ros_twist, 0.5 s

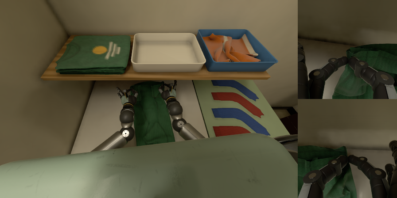R 563 -167 938, 96 3 -29, 4 -100 1, 0, tips 0 -9 145, 23 78 145, 0 8 148, -23 77 145. L 547 72 935, 95 -4 -30, -4 -100 3, 0, tips 0 11 144, 23 -84 143, 0 -6 146, -23 -86 142. Base. Head -6 59. Camera 120 -8 1511, 51 -6 -86, -11 -99 0

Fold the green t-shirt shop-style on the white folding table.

right_twist: {linear: {x: -0.065, y: -0.007, z: 0.064}, angular: {x: 0.01, y: -0.33, z: 0.00}}
right_gripper: {position: 0.000}
right_thumb: {thumb_x: 0.000, thumb_y: 0.000, thumb_z: 0.000}
right_index: {index_x: 0.000, index_y: 0.000, index_z: 0.000}
right_middle: {middle_x: 0.000, middle_y: 0.000, middle_z: 0.000}
right_ring: {ring_x: 0.000, ring_y: 0.000, ring_z: 0.000}
left_twist: {linear: {x: -0.065, y: -0.006, z: 0.061}, angular: {x: -0.05, y: -0.31, z: 0.07}}
left_gripper: {position: 0.000}
left_thumb: {thumb_x: 0.000, thumb_y: 0.000, thumb_z: 0.000}
left_index: {index_x: 0.000, index_y: 0.000, index_z: 0.000}
left_middle: {middle_x: 0.000, middle_y: 0.000, middle_z: 0.000}
left_ring: {ring_x: 0.000, ring_y: 0.000, ring_z: 0.000}
cmd_vel: {linear: {x: 0.000, y: 0.000}, angular: {z: 0.000}}
head: {pan: 0.00, tilt: 0.00}
